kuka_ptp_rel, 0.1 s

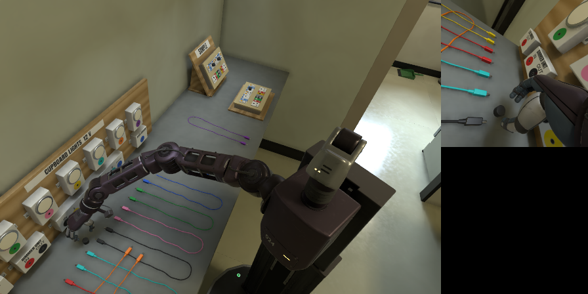R joints 53 67 -73 54 105 -33 -25, 514 -518 56, 0 0 -100, 100 -1 0, 38, tips 12 14 104, 20 64 105, 5 65 105, -8 34 55, -18 33 50. Torso joints 742. Base. Camera 526 119 1026, -51 -50 -70, -76 64 10

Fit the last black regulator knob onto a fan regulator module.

PTP_REL {A1 -0.92, A2 -1.04, A3 0.59, A4 -1.51, A5 0.86, A6 0.42, A7 -1.46}
GRIP(37.6)
